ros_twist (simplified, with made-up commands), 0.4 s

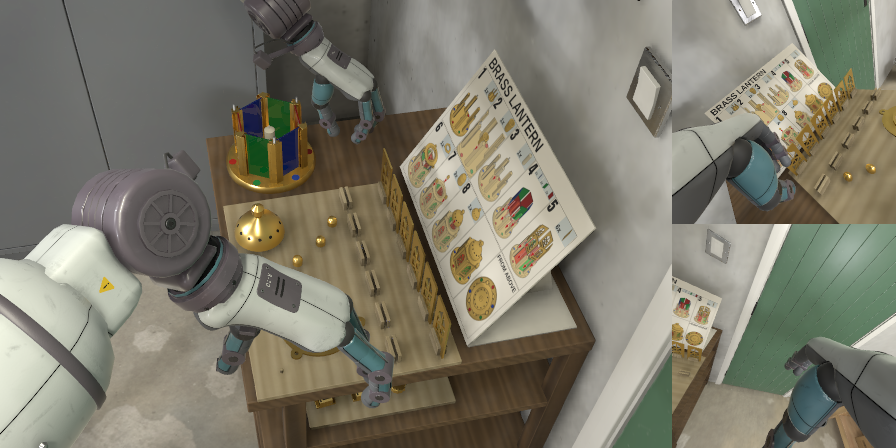R 491 -488 429, 0 -1 -100, 90 -44 0, 119, tips 21 -14 152, 30 130 154, 6 130 155. L 754 105 159, 3 -4 -100, -84 54 -4, 22, tips 22 -36 153, 30 -79 155, 6 -79 154. Base. Camera 382 -878 1109, 22 62 -75, 95 -32 2

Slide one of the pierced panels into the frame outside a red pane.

right_twist: {linear: {x: 0.000, y: 0.000, z: 0.000}, angular: {x: 0.00, y: 0.00, z: 0.00}}
right_gripper: {position: 0.119}
right_thumb: {thumb_x: 0.000, thumb_y: 0.000, thumb_z: 0.000}
right_index: {index_x: 0.000, index_y: 0.000, index_z: 0.000}
right_middle: {middle_x: 0.000, middle_y: 0.000, middle_z: 0.000}
left_twist: {linear: {x: 0.094, y: -0.071, z: -0.004}, angular: {x: 0.00, y: 0.01, z: 0.68}}
left_gripper: {position: 0.022}
left_thumb: {thumb_x: 0.000, thumb_y: 0.000, thumb_z: 0.000}
left_index: {index_x: 0.000, index_y: 0.000, index_z: 0.000}
left_middle: {middle_x: 0.000, middle_y: 0.000, middle_z: 0.000}
cmd_vel: {linear: {x: 0.000, y: 0.000}, angular: {z: 0.000}}
